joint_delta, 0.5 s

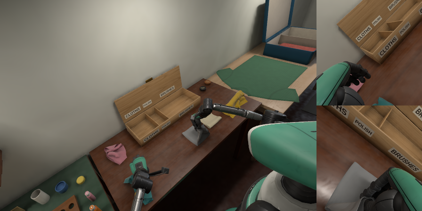R joints 56 42 -45 100 48 -91 42, 537 -196 881, -27 2 -96, 96 -4 -27, 0, tips 16 40 125, 25 51 126, 4 49 125, -12 46 122, -28 87 110. L joints 92 75 -95 121 50 -38 45, 533 218 928, 23 -9 -97, -91 33 -25, 80, tips 15 1 124, 21 -94 125, 3 -94 125, -13 -95 122, -28 -96 107. Torso joints 236. Base. Camera 97 329 1692, 65 -40 -65, -62 -77 -15

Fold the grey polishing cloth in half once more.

R557403476294519475449500t502524489i495485494m500494497r500500500l500502500 L500500500500501501500500t500500500i500500500m500500500r500500500l500500500 B500500500
